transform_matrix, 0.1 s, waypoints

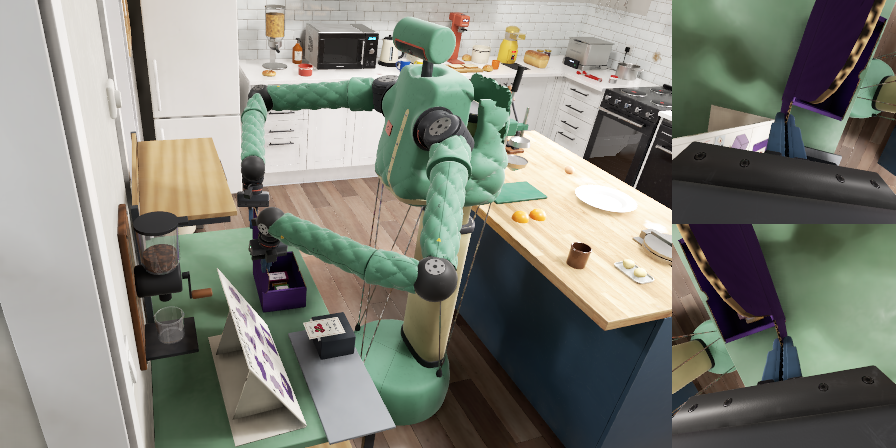R 675 -3 200, 6 25 -97, 99 -16 2, 2. L 687 270 202, 4 -26 -96, -100 -7 -2, 2. Base. Camera 970 1633 1194, -30 -81 -51, -95 32 6
right matrix: 0.152 0.987 0.060 0.675 0.954 -0.162 0.251 -0.003 0.258 0.019 -0.966 0.200; gripper: 0.002
left matrix: 0.062 -0.997 0.040 0.687 -0.963 -0.071 -0.259 0.270 0.261 -0.023 -0.965 0.202; gripper: 0.002
base: 0.000 0.000 0.000

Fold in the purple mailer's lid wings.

right matrix: 0.351 0.920 0.175 0.659 0.893 -0.385 0.232 0.000 0.281 0.075 -0.957 0.199; gripper: 0.000
left matrix: 0.258 -0.954 0.154 0.671 -0.923 -0.291 -0.251 0.269 0.285 -0.078 -0.955 0.201; gripper: 0.000
